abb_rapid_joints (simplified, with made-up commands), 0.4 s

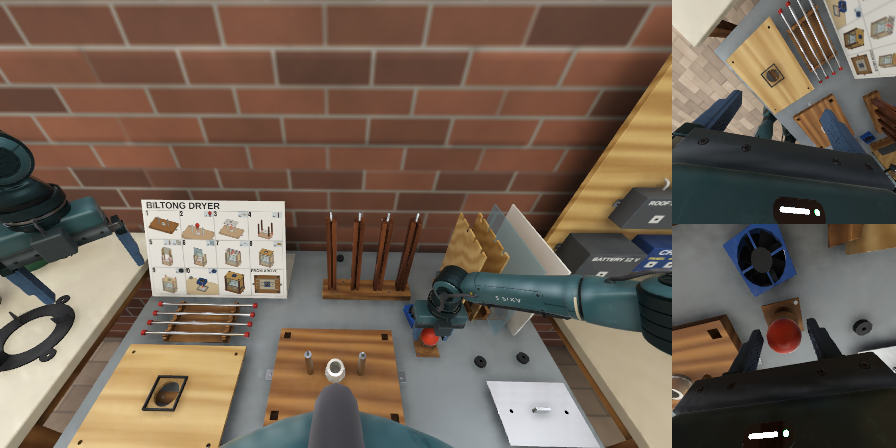R joints 65 39 -107 79 -106 56 -131, 454 -240 55, 0 -1 -100, -2 -100 1, 62. L joints 46 73 -32 112 84 -108 71, 390 389 372, 0 0 -100, 63 -77 0, 110. Torso joints 494. Base. Head 0 40. Camera 114 0 711, 77 0 -64, 0 -100 0
T_ROB_R: MoveAbsJ [65.2,38.7,-106.8,79.1,-105.9,56.1,-130.7], v10, fine, tool0;
T_ROB_R: g_MoveTo 61.8;
T_ROB_L: MoveAbsJ [45.8,72.6,-32.2,111.6,83.6,-107.9,70.9], v10, fine, tool0;
T_ROB_L: g_MoveTo 110.0;
Set_torso [493.9];
Set_base [0.0,0.0,0.0];
Set_head [0.0,40.0];

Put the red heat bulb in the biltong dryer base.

T_ROB_R: MoveAbsJ [64.6,38.2,-106.8,77.9,-106.0,55.4,-131.0], v20, fine, tool0;
T_ROB_R: g_MoveTo 38.8;
Set_base [-0.2,-0.1,0.0];
Set_head [0.1,40.0];
